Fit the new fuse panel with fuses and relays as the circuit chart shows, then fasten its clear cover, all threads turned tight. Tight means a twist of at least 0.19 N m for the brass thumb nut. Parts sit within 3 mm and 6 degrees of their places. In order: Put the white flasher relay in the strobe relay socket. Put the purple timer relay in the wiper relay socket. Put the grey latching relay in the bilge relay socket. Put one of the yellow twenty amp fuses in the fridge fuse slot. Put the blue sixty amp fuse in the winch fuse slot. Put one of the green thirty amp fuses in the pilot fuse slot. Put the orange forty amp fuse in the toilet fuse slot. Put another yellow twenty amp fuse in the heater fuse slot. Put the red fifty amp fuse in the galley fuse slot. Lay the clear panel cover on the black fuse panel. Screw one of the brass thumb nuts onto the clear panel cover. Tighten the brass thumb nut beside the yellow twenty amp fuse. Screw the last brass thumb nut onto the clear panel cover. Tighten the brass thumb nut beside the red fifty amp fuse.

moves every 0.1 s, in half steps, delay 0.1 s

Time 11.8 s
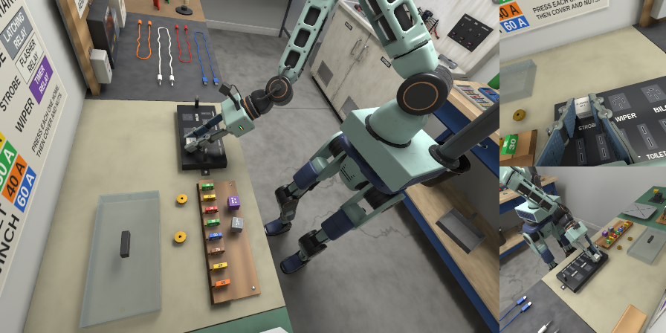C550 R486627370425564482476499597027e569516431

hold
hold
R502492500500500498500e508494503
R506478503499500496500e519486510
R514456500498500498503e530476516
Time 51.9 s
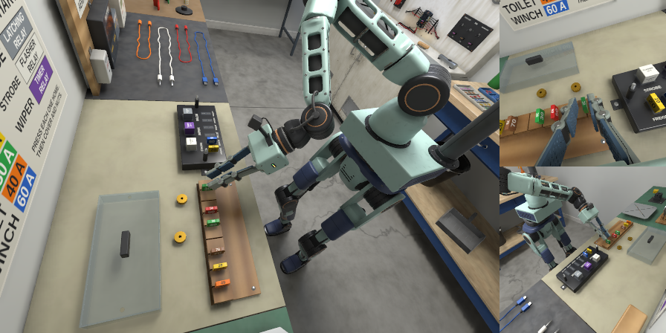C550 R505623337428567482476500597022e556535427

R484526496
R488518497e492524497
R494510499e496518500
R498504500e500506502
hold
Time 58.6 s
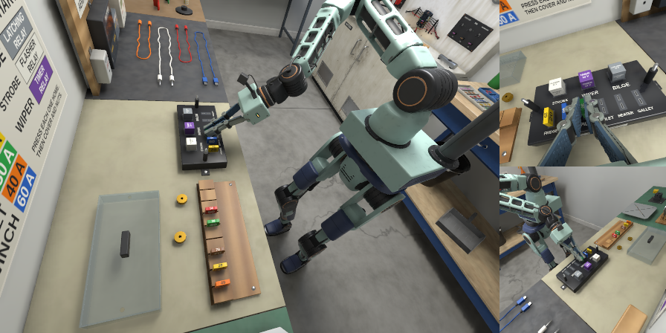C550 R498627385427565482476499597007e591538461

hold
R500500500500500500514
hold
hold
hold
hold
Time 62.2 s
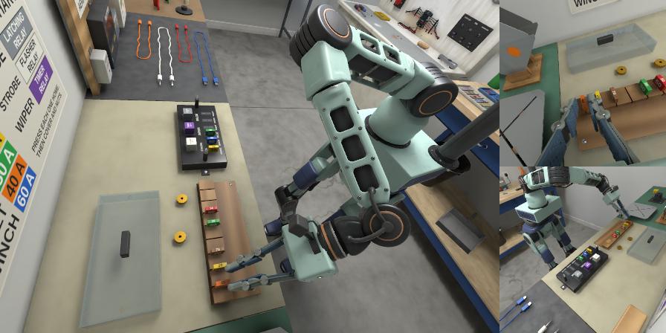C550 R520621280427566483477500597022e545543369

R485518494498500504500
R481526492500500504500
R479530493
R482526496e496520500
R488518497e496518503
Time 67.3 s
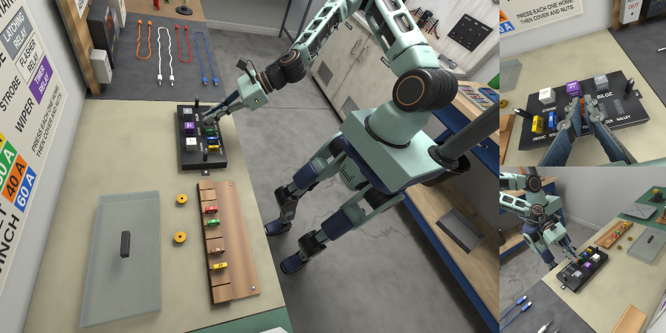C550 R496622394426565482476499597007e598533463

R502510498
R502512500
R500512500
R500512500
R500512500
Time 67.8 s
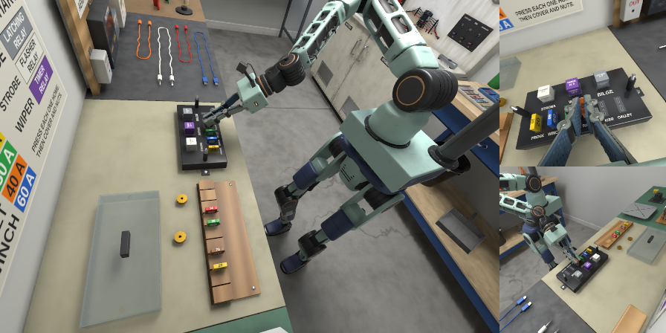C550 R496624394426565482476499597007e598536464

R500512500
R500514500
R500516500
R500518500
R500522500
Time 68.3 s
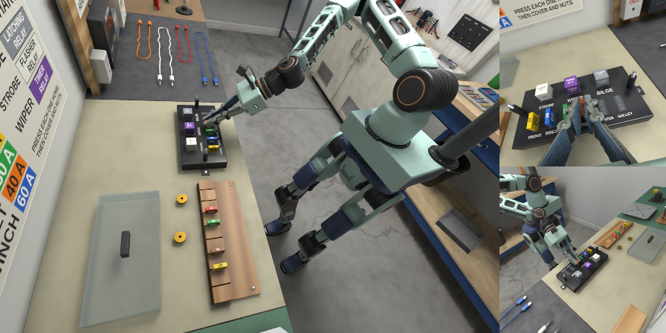C550 R496626394426564482476499597007e597539465

R498524500
R498526500
R498526500
R500530500
R500536500
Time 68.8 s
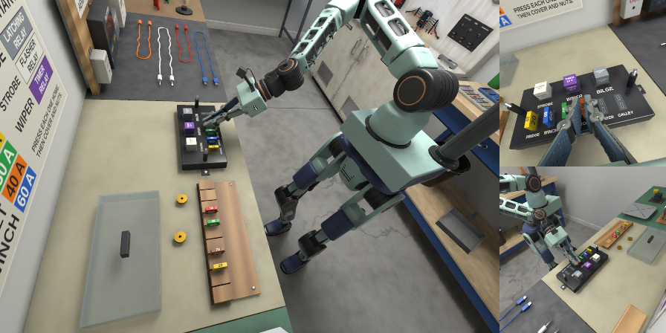C550 R496627394425564482476499597007e597540465

R498504500
hold
hold
hold
R498504500500500500500
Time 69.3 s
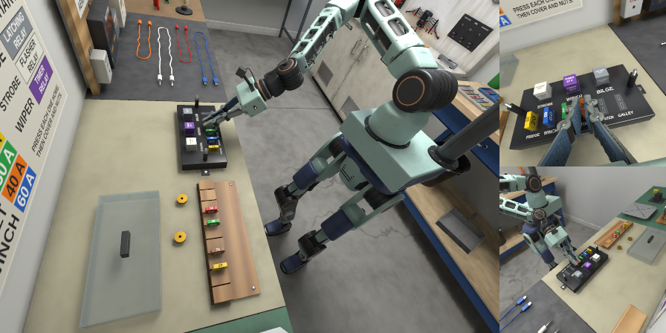C550 R496627394426565482476499597007e597539465

hold
R500500500
hold
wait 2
R500500500500500500514
hold
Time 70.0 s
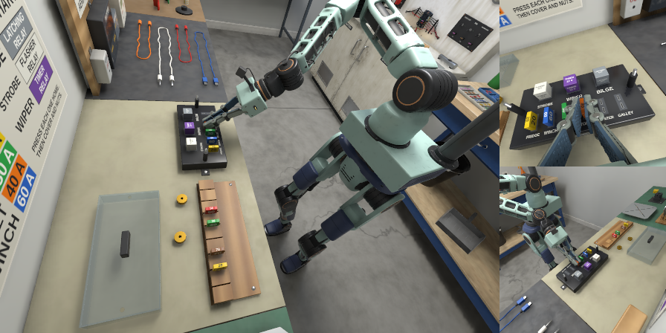C550 R496627394426565482476499597007e597539465

hold
hold
hold
hold
R500494500
R504478500500500498500
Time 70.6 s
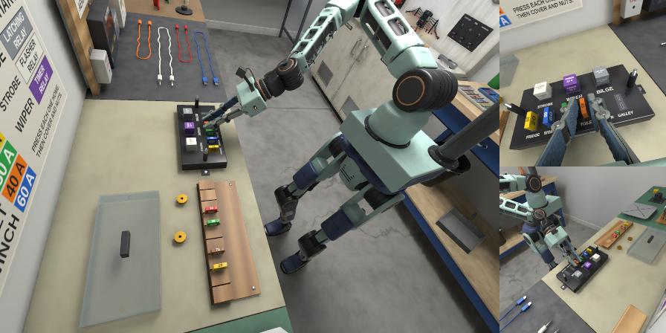C550 R496627394426565482476499597022e597539465

R511456495
R519436480
R524438457
R523464426e471478476
R522488404e439510472
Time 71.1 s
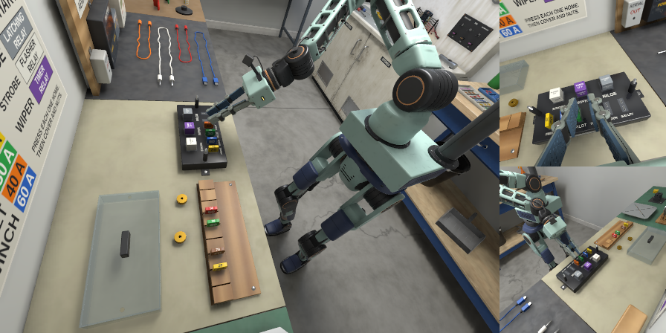C550 R500615389426565482476499597022e599526460

R523500398e422518464
R523500394e413518453
R523500396e412516443
R523502396e412516431
R523502396e415514421
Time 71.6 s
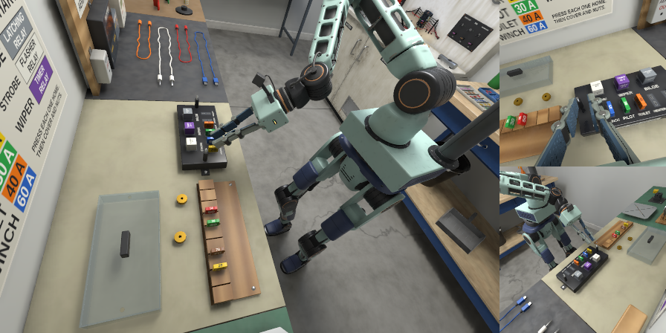C550 R505613362426565482476499597022e578529449

R523500396e420514413
R523500394e425514406
R525500396498500498500e434516399
R523500396e442516396
R523500398500500500500e451514393
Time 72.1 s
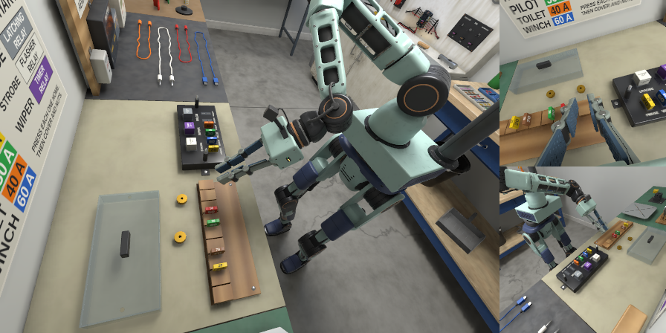C550 R511613333426565482476500597021e557533426

R525502396e458514388
R525502396e468514389
R523500398e477514392
R523504398e483520395
R518512404e488528404
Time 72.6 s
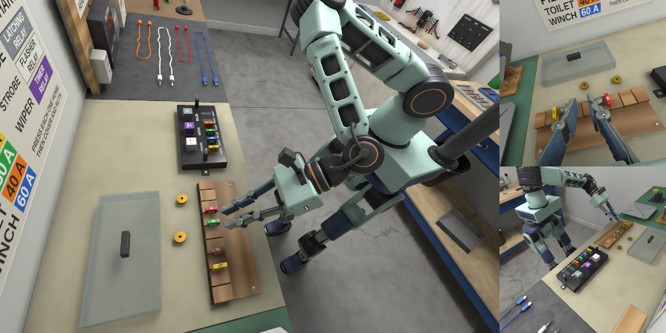C550 R516613305426565482477500597022e546537396

R512522421e494528421
R502534452e496528449
R496534481e497522479
R496520498e496514498
hold
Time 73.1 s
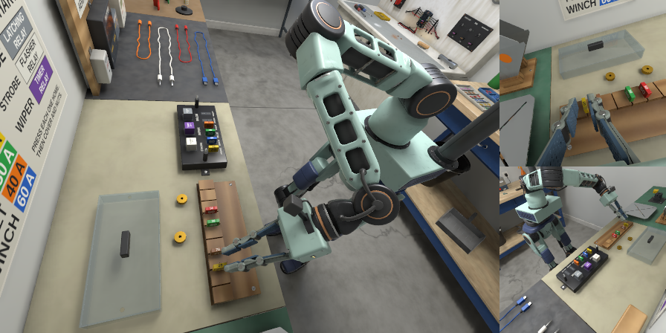C550 R518620288426565482477500597021e543544377

hold
hold
R494512499
R488522497
R483530494
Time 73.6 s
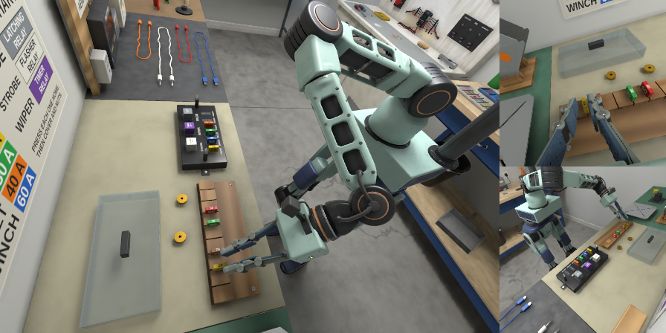C550 R517621288426565482476500597022e543545378

R483532494
R484526496e496522500
R488518499
R494510499
hold
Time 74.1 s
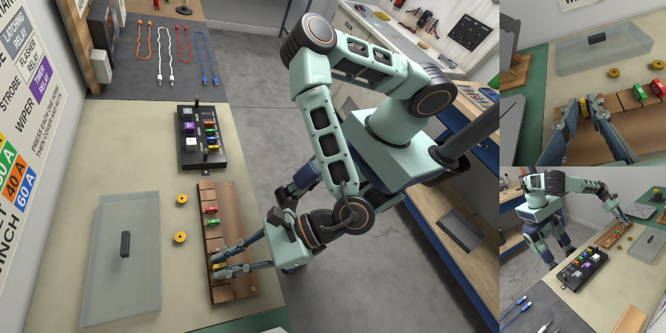C550 R513629286426565482476500597022e542549376

hold
R500500500500502500478
hold
R500500500500500500500
hold
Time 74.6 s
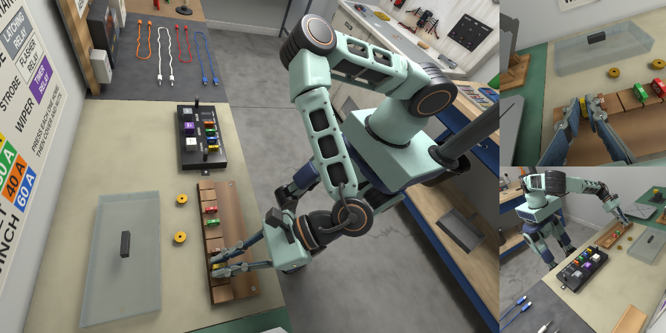C550 R513629286426565482477500597009e542550376

hold
hold
hold
hold
R500476500
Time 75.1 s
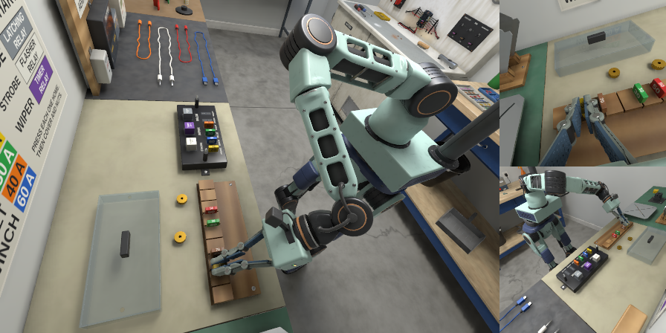C550 R513629286426565482477500597007e542550376

R500450502
R499426510e507456525
R495416522e509450537
R490432551e508456565
R484460581e509466588
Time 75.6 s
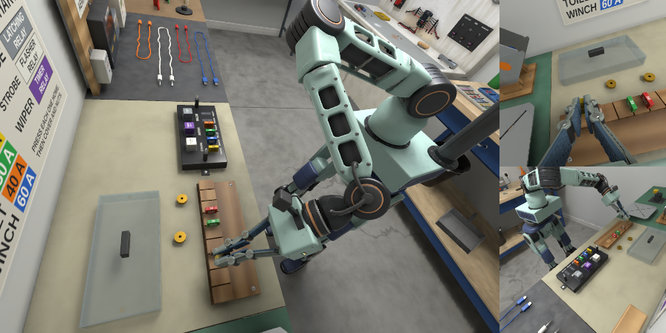C550 R512615289426565482477500597007e544540381

R480484598e513474602
R479494602e519480605
R479500602e525486606
R479500602e533486605
R479500602e541486604
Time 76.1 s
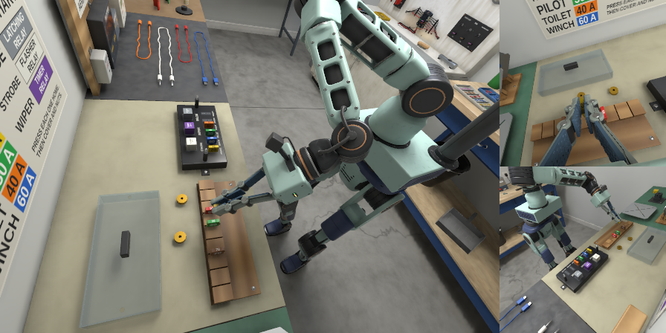C550 R508609314426565482476500597007e549534408

R479500602e548488603
R479500604e556488600
R481500602e563488595
R481500602e569490589
R479500604e576490584
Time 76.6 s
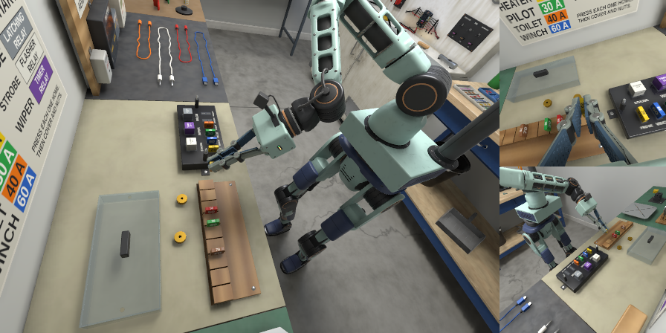C550 R504609342426565482476500597007e564530435

R479500604e581490577
R479500604e582490569
R479500602e581488559
R479500602e581486548
R481500602e578484538
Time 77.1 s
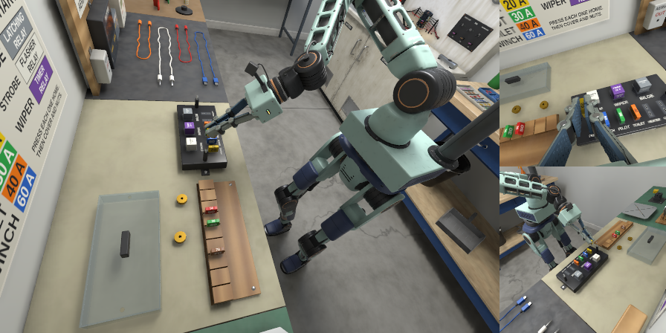C550 R499609370426565482476500597007e586528454

R481500602502500500500e573482529
R482504598e562486522
R482514593
R488534561
R494554533
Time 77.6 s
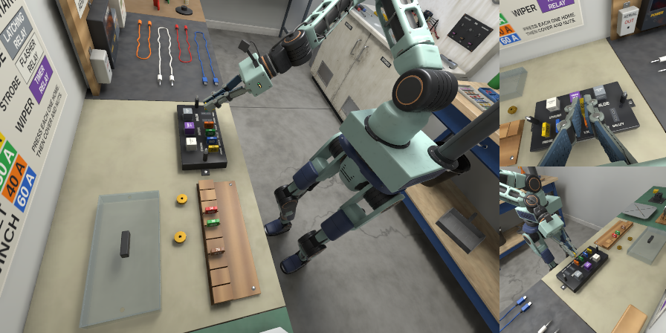C550 R495611398427566483476499597007e604524461

R497552512500500500500
R500540502
R500522498
hold
hold
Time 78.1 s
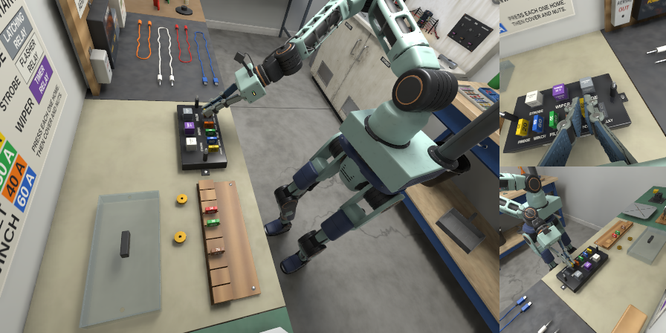C550 R494622402426565482476499597007e604535466

hold
R500502500
R500506500
R500510500
R500510500
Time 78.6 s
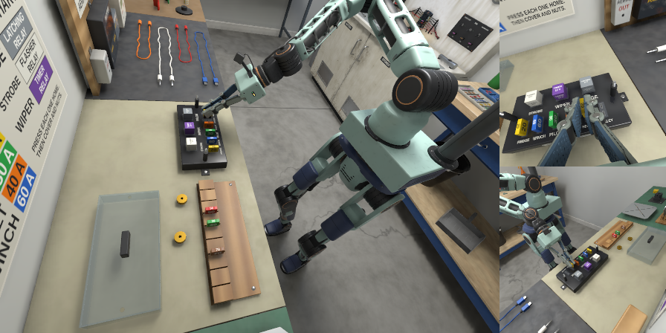C550 R494622402427566482476499597007e603535466

R500510500
R500510500
R500512500e499520506
R502512500
R500516500
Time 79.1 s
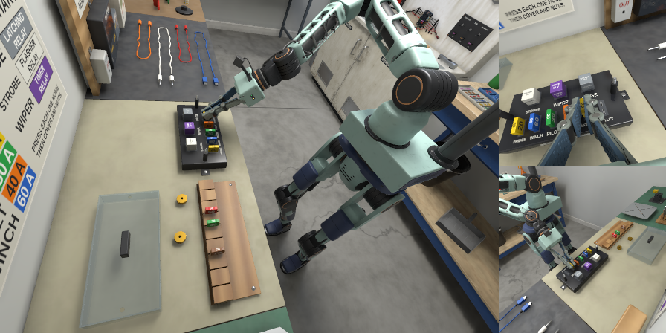C550 R494625402426565482476499597007e603539467

R500518500
R500516500
R500520502
R500524502
R500528502
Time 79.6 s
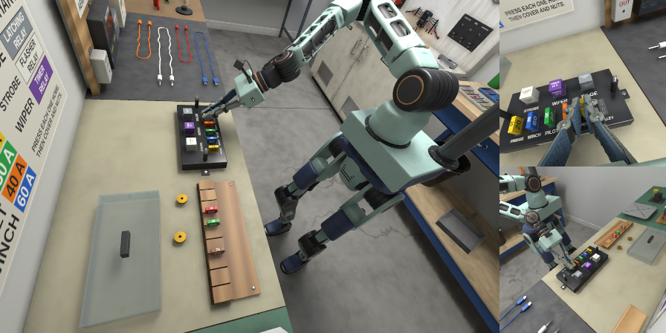C550 R494626402426565482476499597007e603542468

R500524500
R500530500
R500534500
R496504500500500498500
R498504500
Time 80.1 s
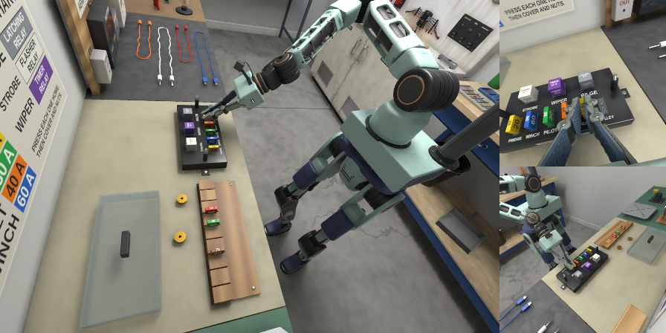C550 R494627402425564482476498597007e603544468

hold
hold
hold
hold
R500500500500500500500
hold
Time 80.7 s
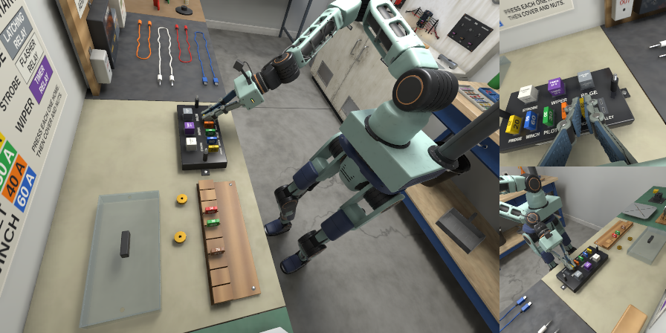C550 R494627402426565482476499597007e603542468

hold
hold
R500500500500500500514
hold
hold
hold
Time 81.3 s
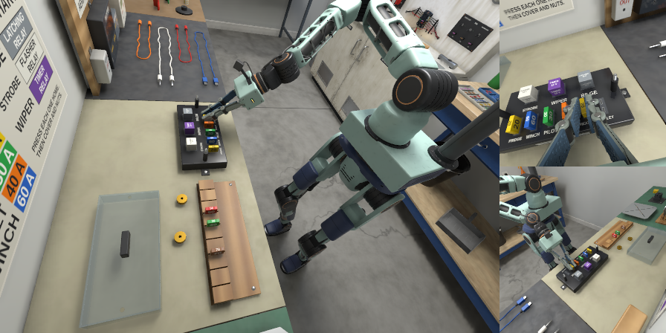C550 R494627402426565482476499597016e603542468

hold
R502488500500500498500
R506470503
R513448494
R521432478
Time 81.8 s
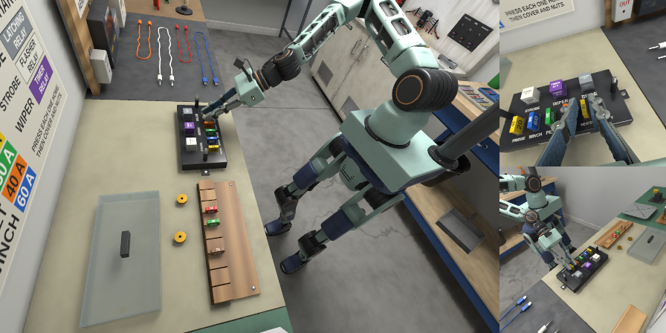C550 R495624402426565482476499597021e604538467

R523444446
R520476418500500498500e464494483
R518494402
R521500396
R523500398
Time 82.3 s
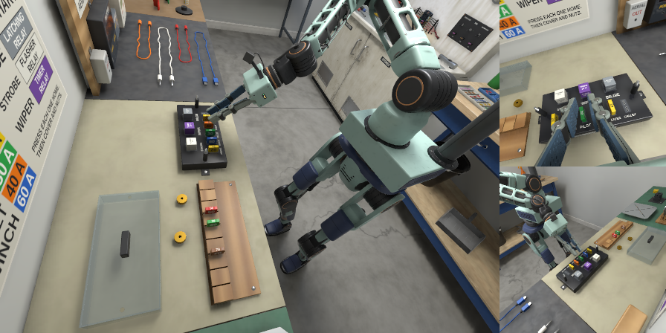C550 R500614386427566482476499597021e598530461

R521500398e416522459
R521500398498500500500e414522449
R521500398e413518437
R521500400e416512427
R521500398500500498500e418512415
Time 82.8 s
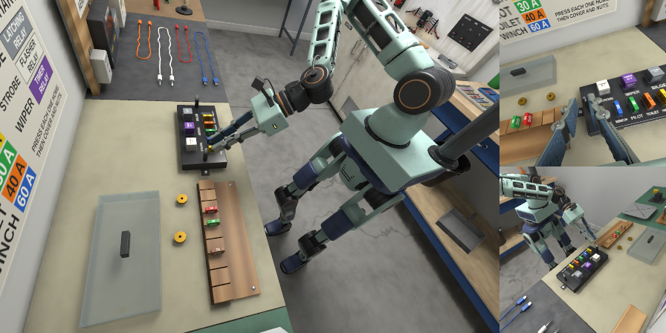C550 R505613358427566482476500597022e575534449

R521500396e423512408
R521502398e431510405
R520508404e440514402
R515518409e447522409
R506528434e461532427
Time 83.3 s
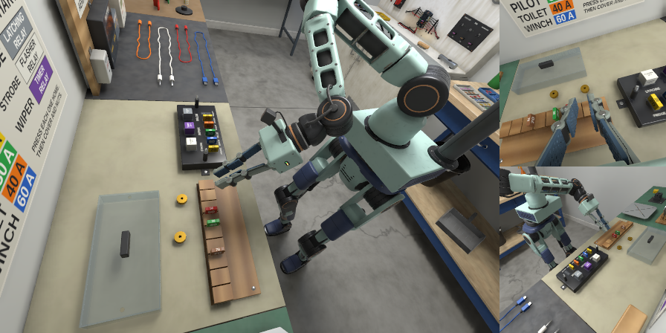C550 R510614330427566482476500597022e554537424

R498536466
R497530492
R498512498
hold
hold
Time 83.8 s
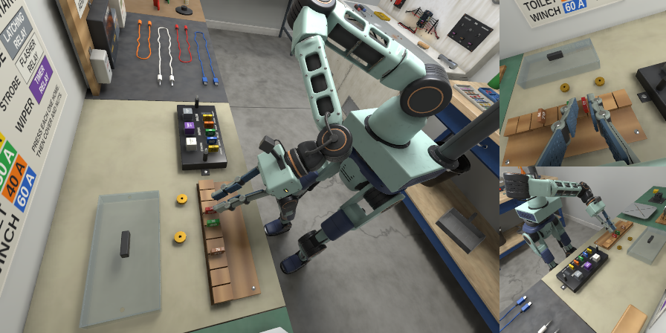C550 R510621321427566482476500597021e548543414

R494512501
R488524499
R484530496500500502500e493526495
R483530494e493528495
R484526496
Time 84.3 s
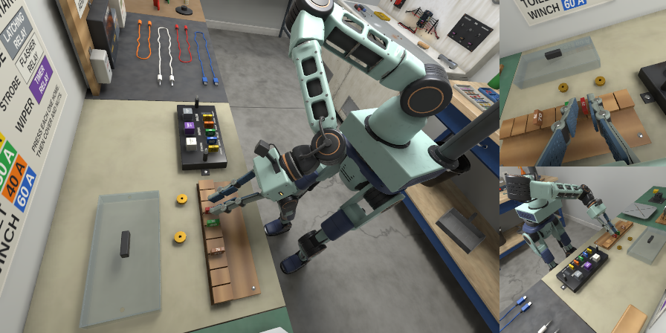C550 R508625320427566482476500597022e547546413

R488520497
hold
hold
R500500500500500500478
hold
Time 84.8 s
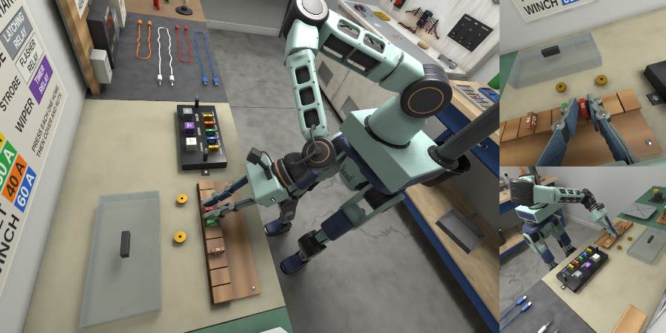C550 R505629320427566482476500597022e546549412

hold
hold
hold
hold
hold
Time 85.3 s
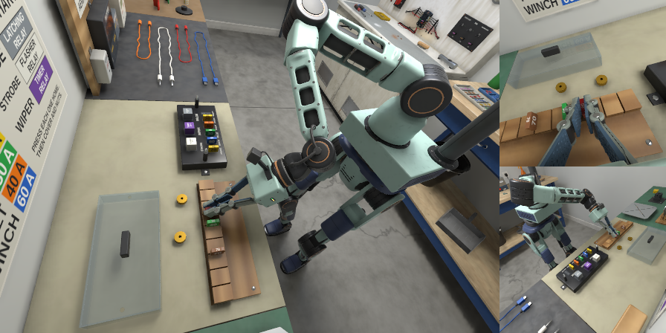C550 R505629320427566482476500597008e546549412

hold
R500476500
R500452502e509468511
R499428508e517452526
R496418520e526444535
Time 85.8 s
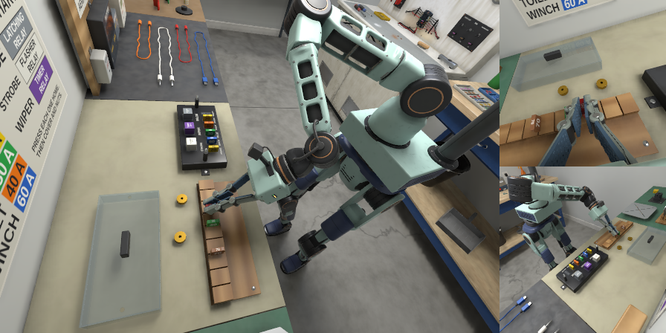C550 R505624320427566482476500597007e547546413

R492430547e537450561
R486456577e548464583
R482480596e558474598
R482496598e561490594
R482500598500500500500e567492589
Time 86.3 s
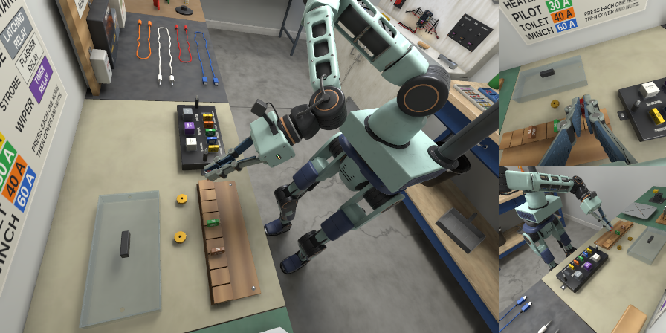C550 R503609336427566482476500597007e559534430

R481500602e574490584
R483500603e579490578
R481502600e578492568
R481502600e579488558
R481500600e578486550
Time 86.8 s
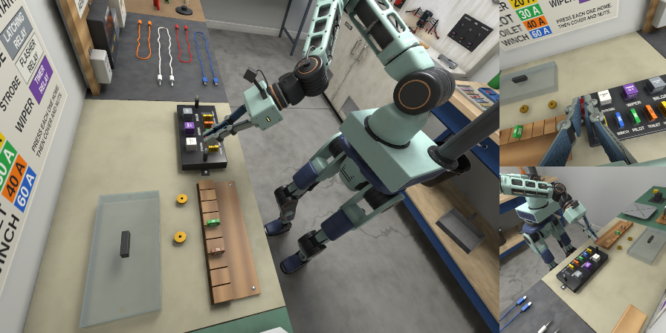C550 R499609363427566482476500597007e580532452

R481500600e577486542
R481500602e575482532
R483500603e568478523
R484500599e561476516
R482506595502500500500e545480508
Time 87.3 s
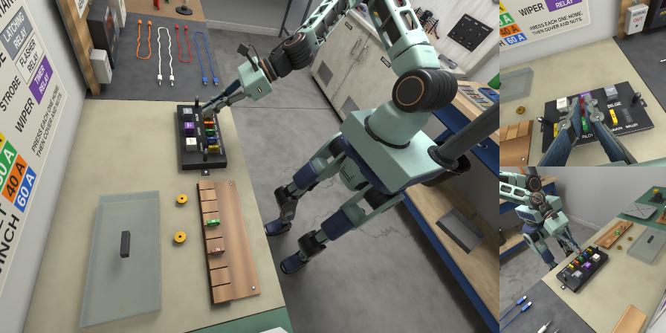C550 R495609391427566482476500597007e601528462

R483516589e533488506
R490536561e514520514
R496552532e499550522
R497552512e495558524
R498538502e494546515
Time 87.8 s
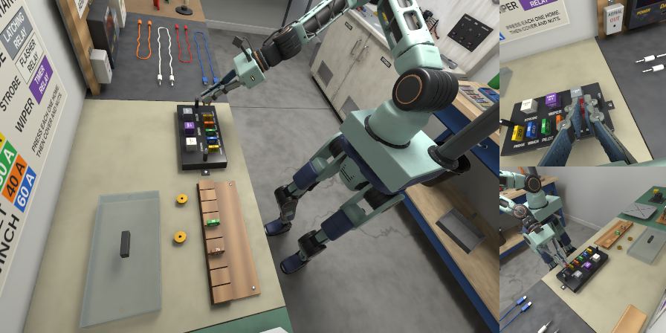C550 R492616410427566482476499597007e608530465

R500520498
hold
R502500500
hold
R500502500
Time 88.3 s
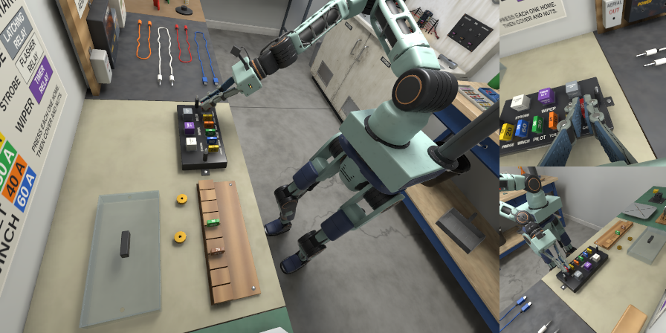C550 R492621410427566482476499597007e607536467

R502504500
R504508500
R502510500
R500512500
R500512500
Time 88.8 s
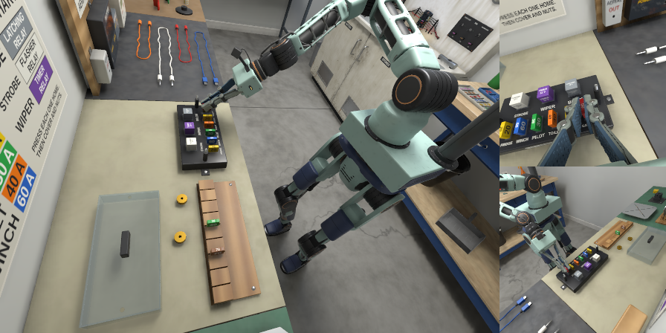C550 R492623410427566482476499597007e607538468

R500510500
R500512500
R500516500
R502518500
R502518502
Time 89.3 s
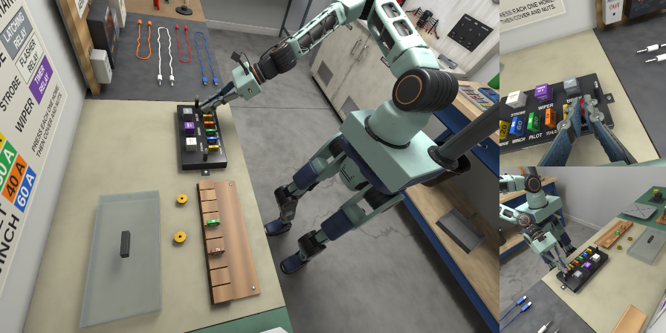C550 R492625410427566482476499597007e607541469

R502522502
R500526502
R500530502
R500532502
R502530502
